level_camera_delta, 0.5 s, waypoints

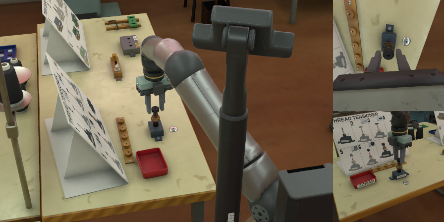R -53 1043 1503, 0 100 0, 93 0 36, 34. Camera 1143, -1 57 82, 100 2 0

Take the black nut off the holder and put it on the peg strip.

R500500500500486500466
